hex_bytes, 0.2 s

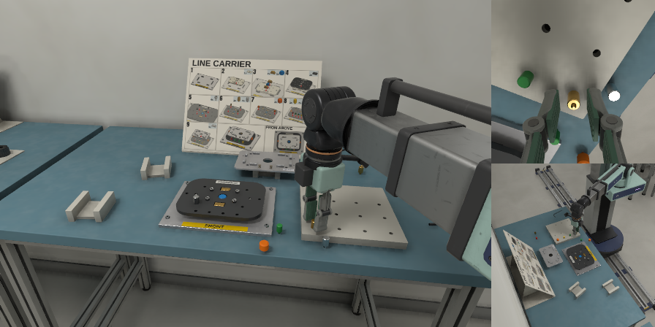R 139 388 509, 0 100 0, 35 0 -94, 27. Base. Camera 1279, 0 46 89, 100 0 0

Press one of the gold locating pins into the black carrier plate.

800800800800800800FF5800800800
